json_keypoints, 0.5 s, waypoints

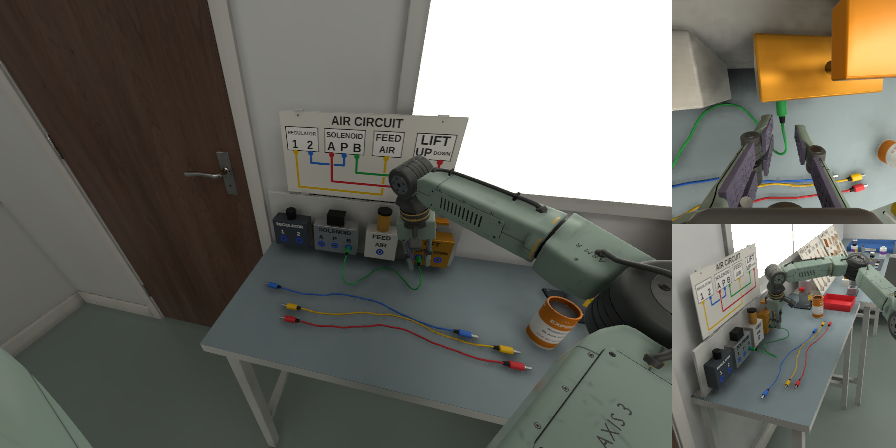R 757 93 86, 19 -20 -96, 22 -95 24, 26. Base. Camera 233 44 517, 72 41 -55, 50 -87 0
{"arm": {"points": [734.4, 117.1, 201.7, 751.7, 115.0, 80.8, 761.8, 71.3, 91.8]}, "base": [0.0, 0.0, 0.000]}

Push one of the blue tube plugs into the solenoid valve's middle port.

{"arm": {"points": [650.8, 60.8, 204.7, 707.5, 71.8, 97.0, 694.6, 27.4, 95.6]}, "base": [-0.4, -0.4, 0.000]}
